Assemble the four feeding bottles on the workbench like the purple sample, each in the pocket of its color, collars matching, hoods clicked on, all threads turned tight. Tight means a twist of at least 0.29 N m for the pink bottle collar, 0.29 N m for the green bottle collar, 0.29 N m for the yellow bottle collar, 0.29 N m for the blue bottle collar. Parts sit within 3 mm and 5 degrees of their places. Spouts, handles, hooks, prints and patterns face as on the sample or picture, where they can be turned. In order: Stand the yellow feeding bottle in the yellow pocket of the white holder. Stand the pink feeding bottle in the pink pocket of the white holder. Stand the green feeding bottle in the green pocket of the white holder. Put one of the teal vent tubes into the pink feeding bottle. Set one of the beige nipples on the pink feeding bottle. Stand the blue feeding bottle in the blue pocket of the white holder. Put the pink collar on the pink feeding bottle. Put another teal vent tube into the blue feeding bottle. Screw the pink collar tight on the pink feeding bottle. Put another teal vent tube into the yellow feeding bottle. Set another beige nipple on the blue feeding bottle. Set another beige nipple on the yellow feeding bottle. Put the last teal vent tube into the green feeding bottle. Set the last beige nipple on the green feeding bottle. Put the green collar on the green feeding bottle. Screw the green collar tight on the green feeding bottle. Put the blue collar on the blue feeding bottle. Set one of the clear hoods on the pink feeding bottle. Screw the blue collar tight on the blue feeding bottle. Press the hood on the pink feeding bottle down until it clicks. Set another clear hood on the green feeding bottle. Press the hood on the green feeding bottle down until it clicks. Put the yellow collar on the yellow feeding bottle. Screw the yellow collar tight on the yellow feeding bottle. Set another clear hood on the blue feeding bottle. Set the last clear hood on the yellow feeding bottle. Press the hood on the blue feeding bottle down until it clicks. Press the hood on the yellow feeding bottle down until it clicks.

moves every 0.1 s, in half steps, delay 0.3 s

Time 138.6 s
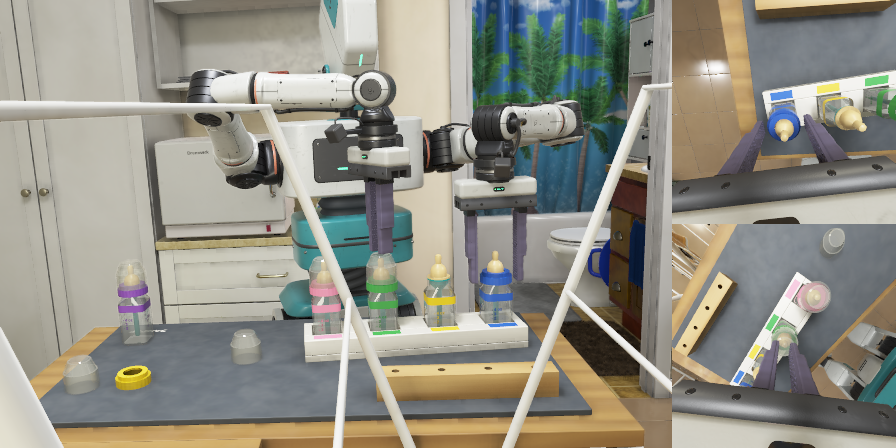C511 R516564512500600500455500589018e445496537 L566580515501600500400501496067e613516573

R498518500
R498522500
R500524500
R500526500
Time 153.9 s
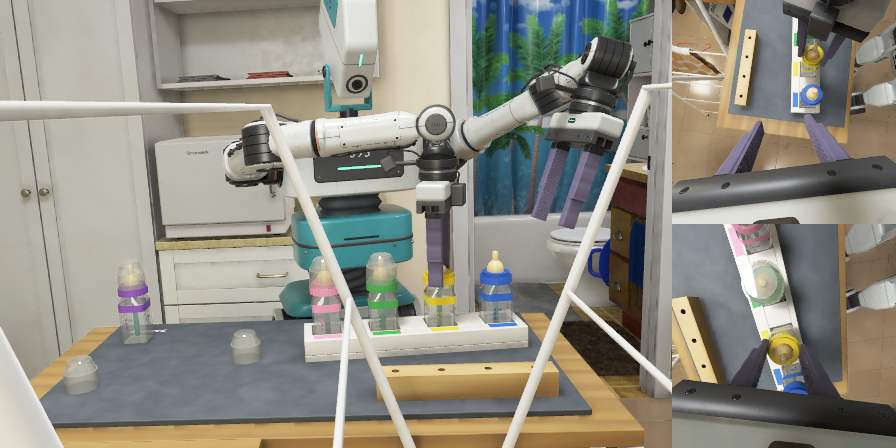C511 R541578514500600500535500594051e469518533 L584552500467594493479500598070e612500579

R500502500500610500497e500486502
R500502500500616500497
R500502500500616500497
R500500500500616500497
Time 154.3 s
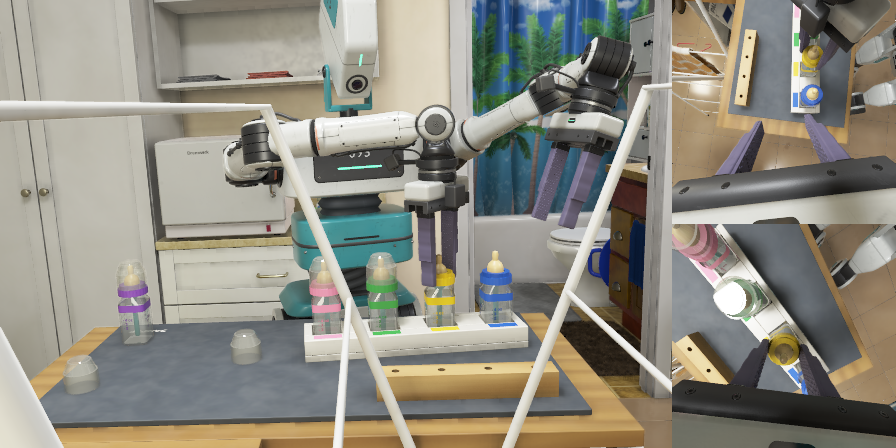C511 R541578514500600500575500566051e468517533 L584552500467594493479500598070e612500579

R500500500502616500497
R500500500502614500500
R500502500500614500500
R500502502500616500500
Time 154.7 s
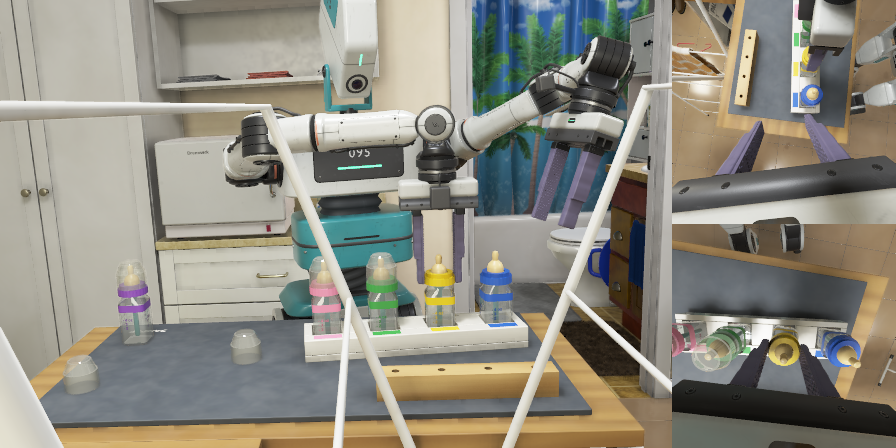C511 R541578514500600500596500474051e468514533 L584552500467594493479500598070e612500579

R500500502500616500500
R500500500500616500500e501482506
R500500502502616500500
R500500502500616500500
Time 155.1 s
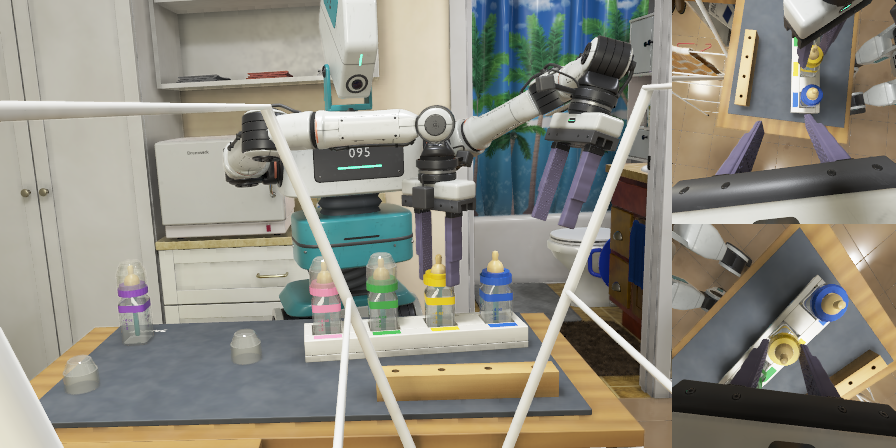C511 R541578514500600500551500414051e468513534 L584552500467594493479500598070e612500579

R500500502500614500500
R500500502500614500500
R500500500502616500500
R500500500502616500500
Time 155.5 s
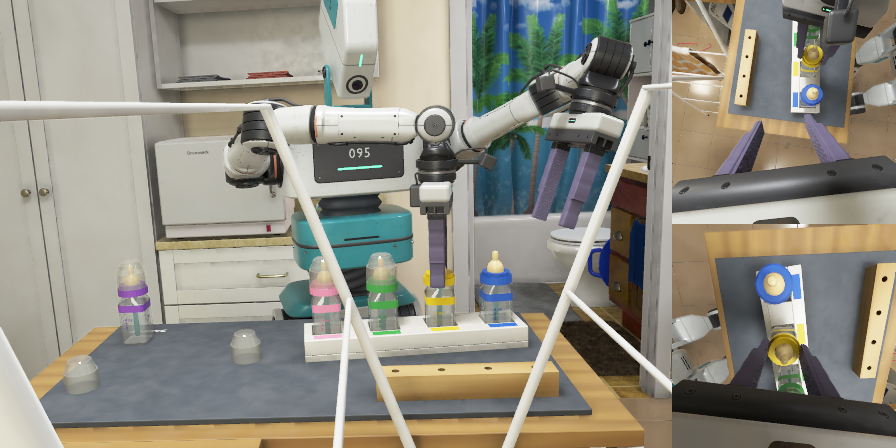C511 R541579514500600500456500410051e469509535 L584552500467594493479500598070e612500579

R500500502500616500500
R500500502500616502500
R500500502500616502500e508478511
R500500500500616500500
